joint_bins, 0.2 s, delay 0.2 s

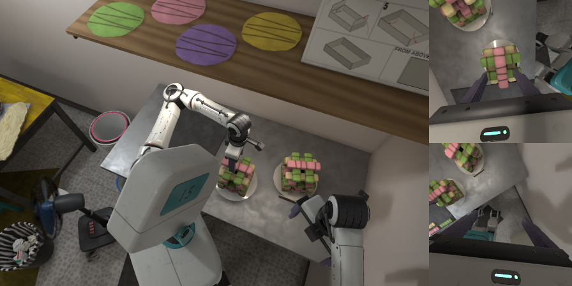R joints 140 36 -100 90 -49 109 -123, 384 -180 411, 0 0 -100, 0 -100 0, 128. L joints 99 50 -79 118 104 -103 19, 378 199 214, 0 0 -100, -77 -64 0, 76. Torso joints 335. Base. Camera 111 -200 1175, 20 46 -86, 89 -45 -3

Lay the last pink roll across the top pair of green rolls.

128 128 128 128 128 128 128 255 127 149 133 131 129 122 111 160 128 128 128 128
